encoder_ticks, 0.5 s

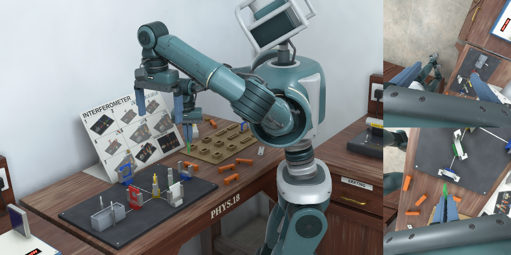R joints 69 47 -71 122 -101 101 -18, 376 -169 1015, 0 -1 -100, 100 -2 0, 4. L joints 160 61 -127 94 -58 115 -89, 360 378 1329, 0 1 -100, 89 -46 0, 110. Torso joints 477. Base. Camera 90 1652 1824, 14 -91 -38, -99 -12 -7
2828,2579,1238,3431,897,3192,1847,4,3868,2742,602,3116,1383,3354,1040,110,477,0,0,2048

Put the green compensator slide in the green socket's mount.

2856,2355,1191,3214,846,3175,1749,0,3869,2742,603,3116,1384,3354,1041,110,477,0,0,2048
